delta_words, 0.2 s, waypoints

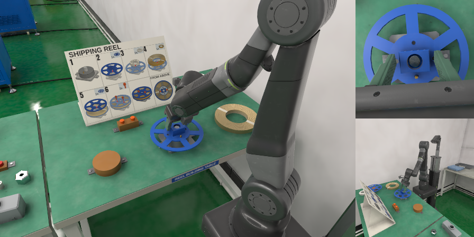R 7 585 713, -18 92 35, 89 0 46, 62. Base. Camera 1464, 1 62 79, 100 -2 0

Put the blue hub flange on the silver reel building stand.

R right 9 up 26 away 26 tipnear 1 cw 1 B500500500
